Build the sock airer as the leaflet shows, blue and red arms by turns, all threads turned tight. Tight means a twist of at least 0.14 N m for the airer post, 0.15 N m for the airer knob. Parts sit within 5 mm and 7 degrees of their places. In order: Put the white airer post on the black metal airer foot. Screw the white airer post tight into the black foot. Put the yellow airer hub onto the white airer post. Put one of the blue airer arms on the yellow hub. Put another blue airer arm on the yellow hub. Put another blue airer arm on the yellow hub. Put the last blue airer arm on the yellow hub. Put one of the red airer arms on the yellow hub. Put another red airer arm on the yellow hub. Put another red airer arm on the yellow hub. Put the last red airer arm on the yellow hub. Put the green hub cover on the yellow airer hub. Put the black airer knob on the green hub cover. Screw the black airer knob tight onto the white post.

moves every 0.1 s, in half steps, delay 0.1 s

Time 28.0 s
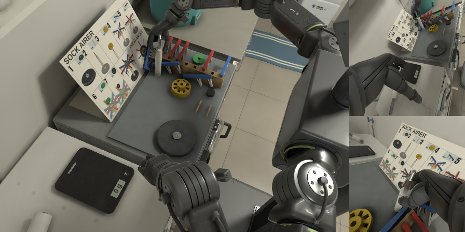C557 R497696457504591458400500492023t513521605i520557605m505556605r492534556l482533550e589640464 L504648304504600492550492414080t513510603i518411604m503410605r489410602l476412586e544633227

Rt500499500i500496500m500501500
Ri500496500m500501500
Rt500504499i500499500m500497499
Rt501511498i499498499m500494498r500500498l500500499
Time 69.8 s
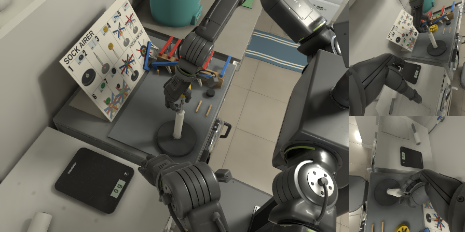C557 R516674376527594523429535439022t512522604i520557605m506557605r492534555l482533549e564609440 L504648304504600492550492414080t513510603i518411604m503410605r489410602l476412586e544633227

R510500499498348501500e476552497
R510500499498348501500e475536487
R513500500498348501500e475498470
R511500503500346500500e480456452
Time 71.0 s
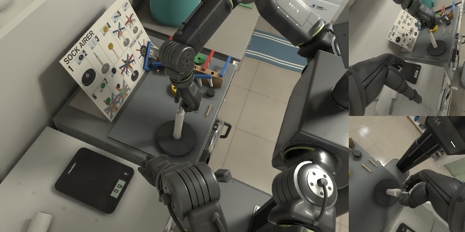C557 R517674376468594512588534467022t512522604i520557605m506557605r492533556l482532550e558602427 L504648304504600492550492414080t513510603i518411604m503410605r489410602l476412586e544633227

hold
Rt501505500i500496500m500495500
hold
Ri500495500m500495500
Rt500504500i500495500m500495500
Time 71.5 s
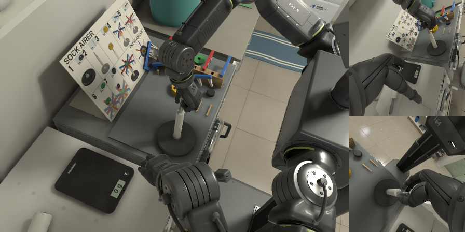C557 R517674376468594512588534467014t513526604i520553605m506552605r492533556l482532550e558602427 L504648304504600492550492414080t513510603i518411604m503410605r489410602l476412586e544633227

Rt500504500i500495500m500495500
Rt500499500i500495500m500495500
Ri500495500m500499500
Ri500494500
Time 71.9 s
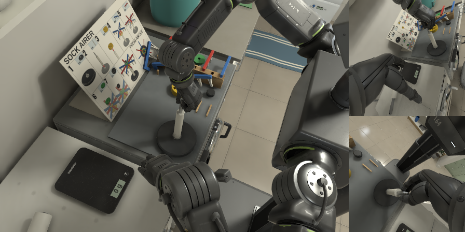C557 R517674376468594512588534467010t513526605i520548606m506548606r492533556l482532550e558602427 L504648304504600492550492414080t513510603i518411604m503410605r489410602l476412586e544633227

R503500501t500505499i499498499m499497499
Rt501510498i499497498m499495498r500500498l500501499
R502500499500524500500l500500498
R501500496500570500500i499496498m500494497r500500497e508490504
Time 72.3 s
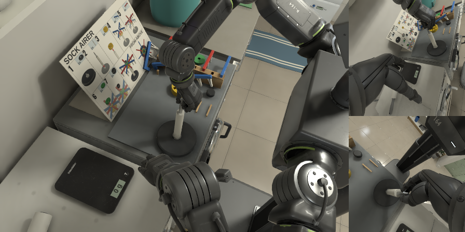C557 R517674376468594512588534467007t513527604i520546605m505548606r492533555l482533549e558602427 L504648304504600492550492414080t513510603i518411604m503410605r489410602l476412586e544633227

R499498496500614500500l501500498e514492517
R496498495500640500500i499497499r500500498l501500498e518500530
R497498497498650501500t501510497r500500498
R496500499498652501500t502511497i499496499m499493497r500500498l500500498
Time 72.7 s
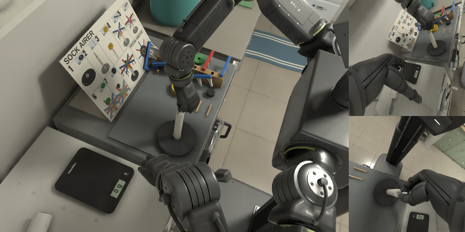C557 R517674376481594529554535423007t512527605i520546605m505548606r492533552l483533547e560601430 L504648304504600492550492414080t513510603i518411604m503410605r489410602l476412586e544633227

R496500501499654503500t502512496i499495498m499492496r500500498
R496498501500654500500i499496498r500500498l500500498e531450492
R497498503498654501500r500501498l500501498e528452489
R497498505498652501500t504511497e523460486
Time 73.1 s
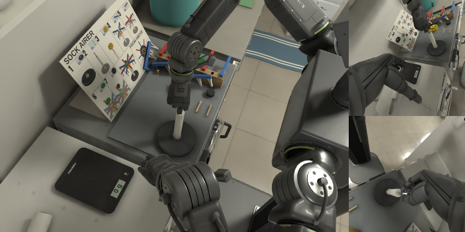C557 R516674376509594534476535409006t511528604i520545605m505548606r492533550l482533545e565594430 L504648304504600492550492414080t513510603i518411604m503410605r489410602l476412586e544633227

R498498507499652503500e516472492
R500498506501652502500e509486495
R501498508501654502500r500501499l500501499e501496496
R502498508501654502500e494504494
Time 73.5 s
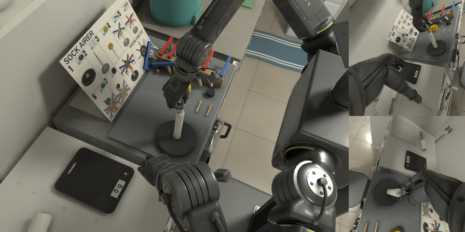C557 R516674376532594515416535459006t511529604i520546605m505548606r492534549l482534543e568591429 L504648304504600492550491414080t513510603i518411604m503410605r489410602l476412586e544633227

R504498507501654502500e483520499
R507500508501652502500e479514488
R507500508501652502500r499501499e479498469
R508500506502652499500e481482449
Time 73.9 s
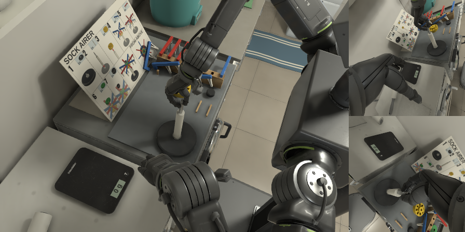C557 R516674377532594485414535537006t512529604i520546605m505549606r492535548l482535543e565592428 L504648304504600492550491414080t513510603i518411604m503410605r489410602l476412586e544633227

R510498505502654499500e483478440
R511498503502654499500e484480438
R511500503502654499500e487478435
R513500500502654499500e486484439
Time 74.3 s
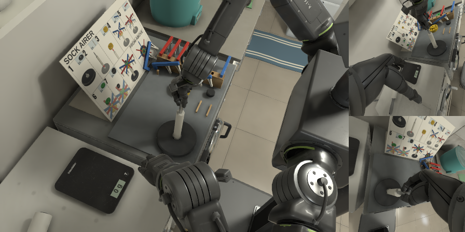C557 R516674377510594467473535590006t512529604i521546605m504548605r491536547l482535543e563588418 L504648304504600492550491414080t513510603i518411604m503410605r489410602l476412586e544633227

R512498498499652498500e486488446
R513500496501652497500e499468412
R510500497499626498500e511458391
R508498498500582500500e512464408
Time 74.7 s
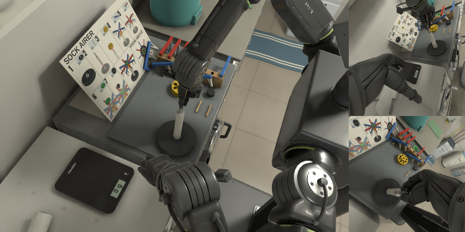C557 R517674377482594471550534579004t512529604i521546605m504545604r491536547l482535543e563583405 L503648304504600492550491414080t513510603i518411604m503410605r489410602l476412586e544633227

hold
hold
R503500503500502500500t501510496m500497498r500501500
hold
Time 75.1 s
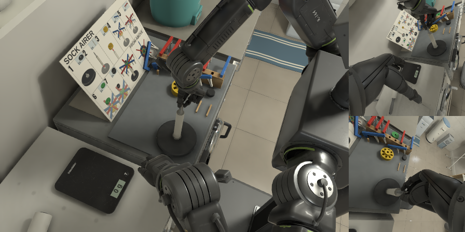C557 R517674377475594477569534564004t513529604i521547605m504544604r491536547l482535543e565581399 L504648304504600492550492414080t513510603i518411604m503410605r489410602l476412586e543633227

Rt501506498i498496499m500498500
R504498501500498500500t501502500i499499500m500499500r500499500
R504498501500488500500t500499500i500501500m500501500e496506514
R503500503500448500500t500499500m500502500e490522554
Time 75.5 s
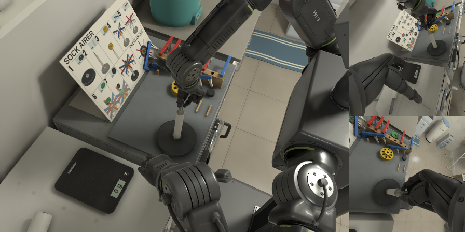C557 R517674377475594477569534564005t512528604i521547605m504545604r491536547l482535543e565581400 L504648304504600492550492414080t513510603i518411604m503410605r489410602l476412586e543633227

R499500504500404500500t500499500i500502500m500502500e486536587
R496498506500368500500t500498500i500503500m500503500
R495498504499354503500t500495500i500507500m500507500r500500501l500500501e497532581
R494498500499348503500t500494500i500508500m500509501r500498502l501498502
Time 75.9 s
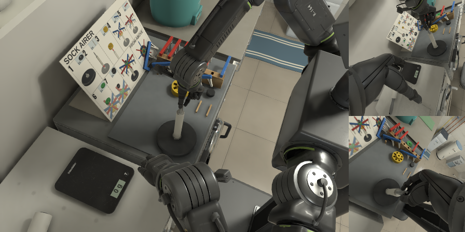C557 R517674377491594467528534590011t512526604i521551605m504548604r491535547l482535543e563586412 L504648304504600492550492414080t513510603i518411604m503410605r489410602l476412586e544633227

R495498497499348503500t500497500i499505500m501507501r500499505l500499503
R495498497501348502500e511522560
R497498497501348502500m501502500r500500503l500499505e509540571
R497498497501348502500r500500502
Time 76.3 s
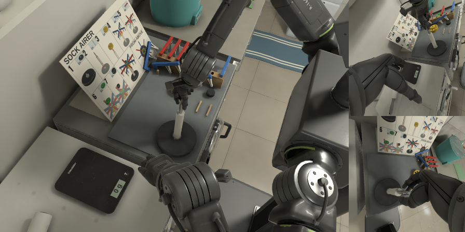C557 R516674376519594471450535579022t512522604i520557605m505556605r491534552l482534546e564590423 L504648304504600492550492414080t513510603i518411604m503410605r489410602l476412586e544633227

R499498496500348500500r500500502
R499498496500350500500r500500502
R503500495500350500500r500500502
R504500494498348501500e501558548
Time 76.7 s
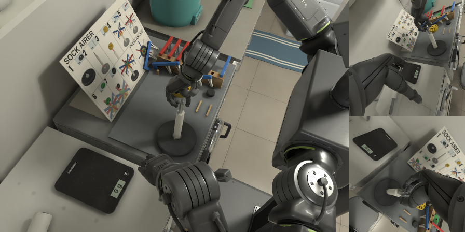C557 R516674376535594495407535514022t512522604i520557605m505557605r492534554l482532549e565599434 L504648304504600492550492414080t513510603i518411604m503410605r489410602l476412586e544633227

R504500494498348501500
R504500494498348501500
R507500496498348501500
R508500498498348501500e482558510
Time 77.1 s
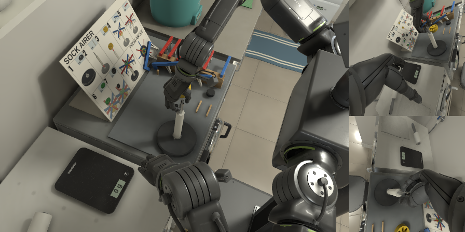C557 R516674376527594523429535439022t512522604i520557605m505557605r492534555l482532550e564609440 L504648304504600492550492414080t513510603i518411604m503410605r489410602l476412586e544633227

R510500499498348501500e478546497
R510498499498348501500e476530485
R513498500500346500500e478496471
R511498501500346500500e478460452
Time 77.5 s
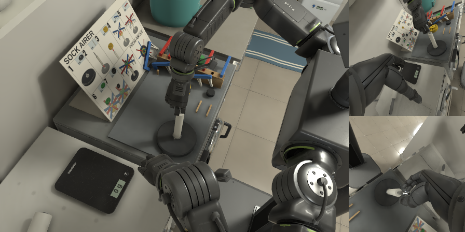C557 R517674376501594534500534406022t512522604i520557605m505557605r492534555l482532550e560615439 L504648304504600492550492414080t513510603i518411604m503410605r489410602l476412586e544633227

R509498503500346500500e480448446
R508498506500348500500e483446442
R506498506500356500500e486454446
R506500504500396500500e491466459
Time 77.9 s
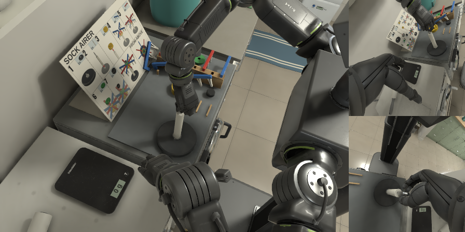C557 R517674376474594523571534439022t512522604i520557605m505557605r492534555l482532550e558606430 L504648304504600492550492414080t513510603i518411604m503410605r489410602l476412586e544633227

R505500503500442500500
hold
R503498503
R503498503500498500500
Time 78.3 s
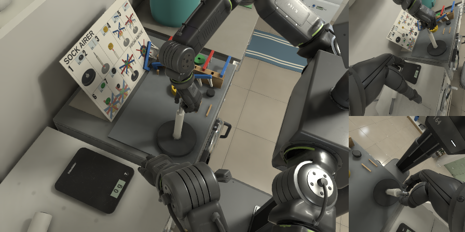C557 R517674376468594512588534467022t512522604i520557605m505557605r492534555l482532550e557604427 L504648304504600492550492414080t513510603i518411604m503410605r489410602l476412586e544633227

R503498501
hold
Rt500505500i500495500m500496500
hold
Ri500495500m500496500
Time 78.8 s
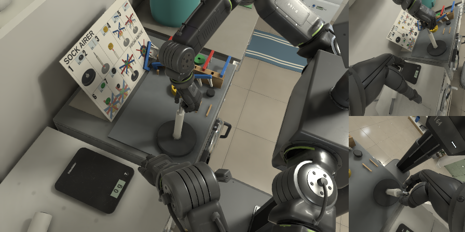C557 R517674376468594512588534468018t512524604i520554606m505555605r492534555l482532550e557604427 L504648304504600492550492414080t513510603i518411604m503410605r489410602l476412586e544633227

Rt500504500i500494500m500496500
Rt500504500i500495500m500496500
Rt500499500i500494500m500495500
Ri500498500m500495501
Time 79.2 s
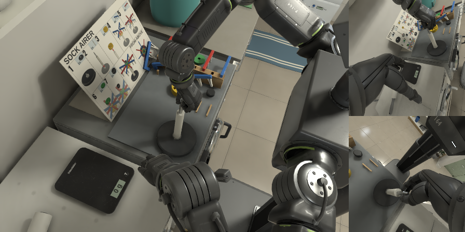C557 R517674376468594512588534468009t512527605i520548606m505550605r492534555l482532550e557604427 L504648304504600492550492414080t513510603i518411604m503410605r489410602l476412586e544633227

Ri500499499m500495500
Rt500502499i499498499m500499499
Rt501507498i499495499m500498498
Rt501511497i499494498m499496497r500500497l501501498
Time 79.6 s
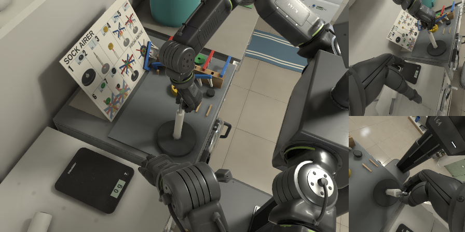C557 R517674376468594512588534468009t512526604i520547606m506547605r492534555l482532550e557604427 L504648304504600492550492414080t513510603i518411604m503410605r489410602l476412586e544633227

Ri499494498
R502500499500526500500
R501500497500572500500r500500498l500500498e509486503
R499498496500614500500m500497499r500500498
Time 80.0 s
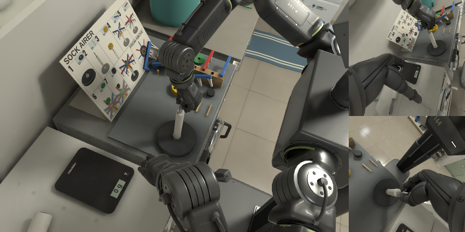C557 R517674376469594514586534462006t512527604i520546606m505546604r492534553l482533548e558604428 L504648304504600492550492414080t513510603i518411604m503410605r489410602l476412586e544633227

R497498497500640500500r500500498l500500498e521492525
R497498497498650501500t503510498i498494498r500500498l500501498
R496500499498654501500t504511497m500495498r500500498
R496500501499654503500t504512497i498493498r500501498l500501498
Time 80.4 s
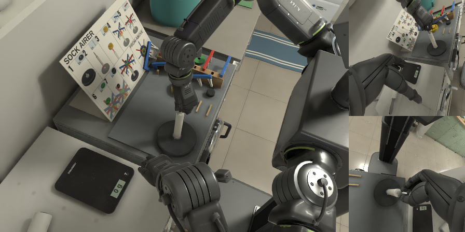C557 R516674376487594532536535413006t511527604i520545606m505546605r492534550l482534545e561601431 L504648304504600492550492414080t513510603i518411604m503410605r489410602l476412586e544633227

R496500501498654501500r500501498e531448492
R497500505498652501500e528450489
R498500507498652501500t504512496r500501499l500501499e523460488
R500500506500652500500e516474492
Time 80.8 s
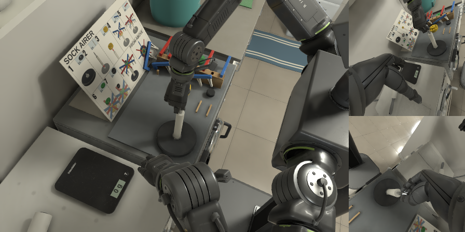C557 R516674376516594531457535416006t510528604i520545606m505547605r492535548l482535543e566593430 L504648304504600492550492414080t513510603i518411604m503410605r489410602l476412586e544633227

R502500508501654502500e509486495
R502500508501654502500e501494496
R504500507501654502500e491508499
R506500506501654502500e484520501
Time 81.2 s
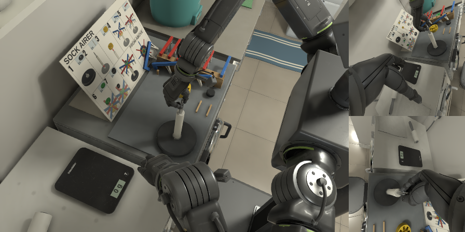C557 R516674376534594508409535478006t511528604i520546606m505547605r492535548l481535543e567591429 L503648304504600492550491414080t513510603i518411604m503410605r489410602l476412586e544633227

R507500508501654502500e476526497
R508500506500654500500t505511497i498492497r500501499
R510500505500652500500
R511500503502652499500e483476440
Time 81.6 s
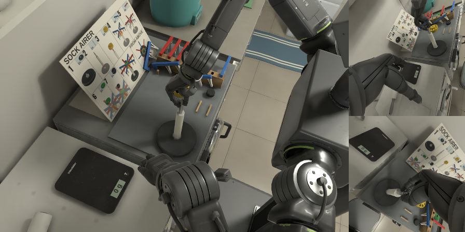C557 R516674377528594479424535555006t511528604i521546606m505548605r492536547l481535543e564593427 L504648304504600492550491414080t513510603i518411604m503410605r489410602l476412586e544633227

R511500503502652499500e484472434
R513500500502654499500e485478435
R512500498500654500500e484488446
R512500498500654500500t506510497m500493497e488486443
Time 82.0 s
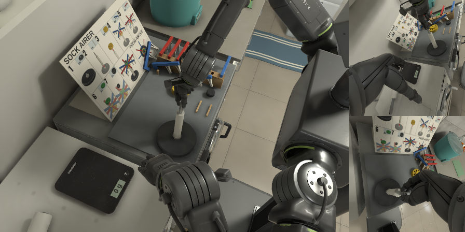C557 R516674377502594466492534594005t510529604i521546606m505548605r492536547l481536543e562589418 L504648304504600492550492414080t513510603i518411604m503410605r489410602l476412586e544633227

R513502496501652497500e502456396
R511500494501628497500e513446374
R507500496500582500500t510510497i497493497m500492496e513458399
Rm500493497e508480447
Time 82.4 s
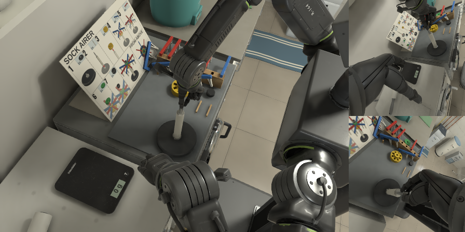C557 R517674377478594475562533571004t508529604i521543605m505548605r492536547l481536543e564582401 L503648304504600492550491414080t513510603i518411604m503410605r489410602l476412586e544633227

R504498499
hold
hold
R503500501t508508498i498495498m499494498
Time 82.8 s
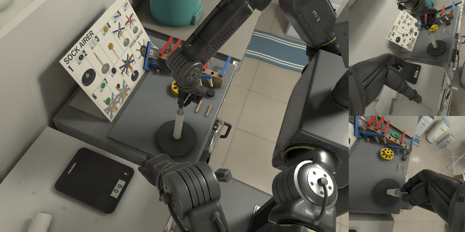C557 R517674377475594477569534564005t509529604i520544606m506549606r492536547l481536543e564581399 L504648304504600492550491414080t513510603i518411604m503410605r489410602l476412586e544633227

R503500501500498500500t503503499i499498499m500498499
R503500501t499500500i500501500m501500500
R503500501500490500500t499499500m501501500e496508514
R501500502500462500500t499498500i500502500m500502500e493518542
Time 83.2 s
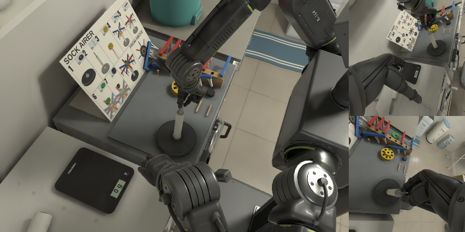C557 R517674377475594477568534565008t508528604i521546606m506550606r492536547l481536543e564581400 L504648304504600492550492414080t513510603i518411604m503410605r489410602l476412586e544633227

R501500502500428500500t500498500i500502500m500503500e488532571
R499498503503404503500t501495500i500507500m500506500r500499501l500499501e490530573
R496498501509392508500t502490500i501516499m500510500l501498502
R499498498523390518500t503488500i499519498m499511499r500498505l501497503e509498522
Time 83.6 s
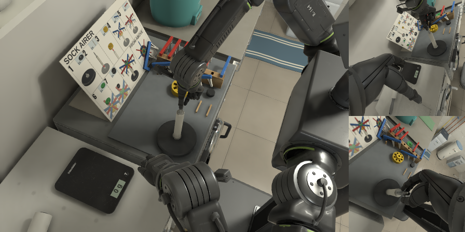C557 R516674377487594469532533589020t509522604i521554606m506556606r492535548l482534544e563585410 L504648304504600492550492414080t513510603i518411604m503410605r489410602l476412586e544633227

R503498497531390532500t503492500i499512499r500499504l500499504e515486508
R507504496534394546500t502497500i499504500m500504500e514494525
R508514498528396554500i500499501r500500502l500500502e507520559
R508530499519398557500l501499502e494560599
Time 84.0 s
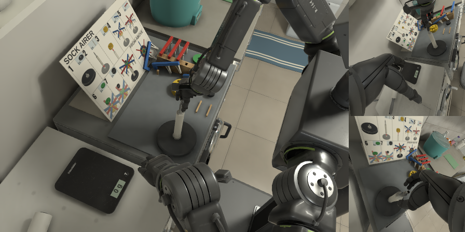C557 R516675377483596478468516594037t512515604i520565605m506564605r492534552l482533547e565584414 L504648304504600493550492414080t513510603i518411604m503410605r489410602l476412586e544633227

R506540500507398554500r500500502e494600635
R506546500497396541500e510630659
R504548501493394523500r500500502l500500501e535628657
R503550503495392510500
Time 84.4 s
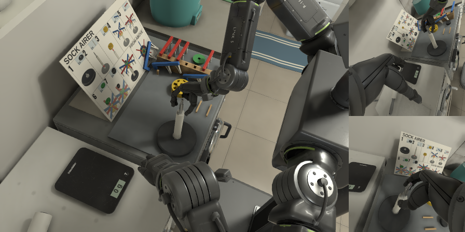C557 R516682376477591466420502559037t512515604i520564605m506564605r492534554l482532549e565601437 L503648304504600492550492414080t513510603i518411604m503410605r489410602l476412586e544633227

R502548506499396504500
R502534506499422504500l500501501
hold
hold
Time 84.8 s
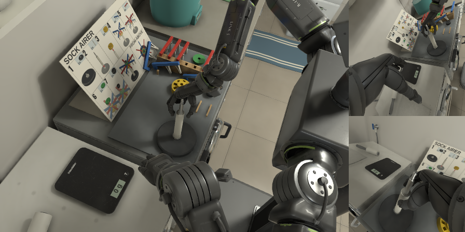C557 R517688376493591459401500516037t512515604i520564605m506564605r492534555l482533550e572609448 L504648304504600492550492414080t513510603i518411604m503410605r489410602l476412586e544633227

hold
hold
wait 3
R501500502
hold
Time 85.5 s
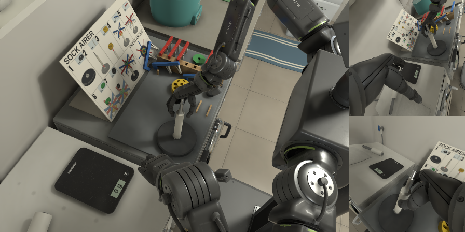C557 R516689377494591458401500514037t512515604i520564605m506564605r492534555l482533550e572610449 L504648304504600492550492414080t513510603i518411604m503410605r489410602l476412586e544633227

hold
hold
Rt500502500i500497500m500497500
Rt500505500i500495500m500495500
Ri500495500m500495500
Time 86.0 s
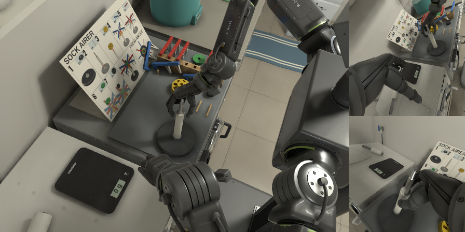C557 R516689377494591458401500514032t512517604i520561605m506562605r492534555l482533550e572610449 L504648304504600492550492414080t513510603i518411604m503410605r489410602l476412586e544633227

Rt500504500i500495500m500495500
Rt500504500i500495500m500495500
Ri500495500m500495500
Rt500504500i500495500m500499500
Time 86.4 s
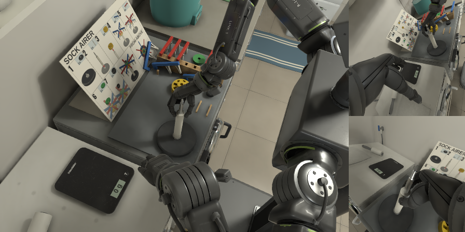C557 R516689377494591458401500514023t512521604i520555605m506557606r492534555l482533550e572610449 L504648304504600492550492414080t513510603i518411604m503410605r489410602l476412586e544633227

Rt500499500i500497500
Rt501508498i499496499m499495498l500500499
Rt502517495i498493497m499490496r500500497l500500498
R504500501500504500500i498492497l501500498
R504498501500522500500m500491497l501500498e489502491
R506498500500542500500i499492498r500500498l501500498
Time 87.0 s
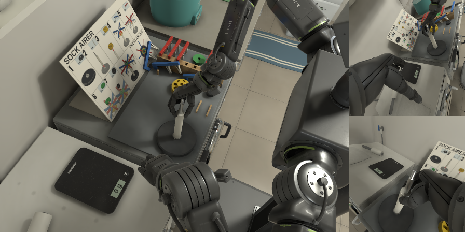C557 R516689377493591458401500515019t512523604i520554605m505555605r492534553l482533548e572610449 L504648304504600492550492414080t513510603i518411604m503410605r489410602l476412586e544633227

R506498500500558500500r500500498l500500498
R508498499500566500500t503516496r500500498l500500498e455512464
R506498500500570500500t505516495i499491497m499489495r500500498l500500498e449508454
R506498500500570500500t506519494m499487495r500500498
